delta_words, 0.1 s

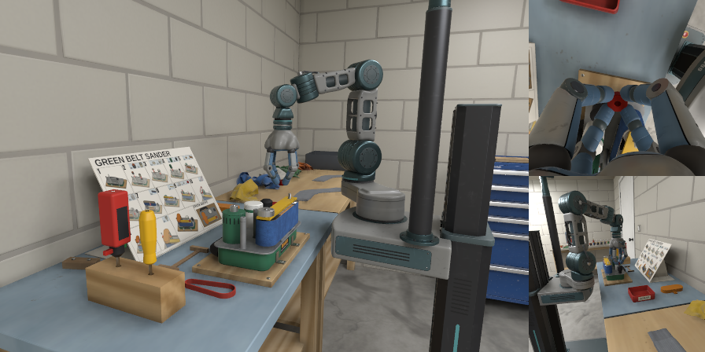R 56 194 1093, 0 100 1, 58 1 -81, 19, tips 0 -18 156, 20 0 157, 0 20 157, -19 0 157. Base. Camera 370, 0 17 99, 100 -1 0

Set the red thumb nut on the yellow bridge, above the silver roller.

R right 7 up 12 near 47 ccw 13 tipright 1 close 15t500521488i466500477m500466477r534500476 B500500500
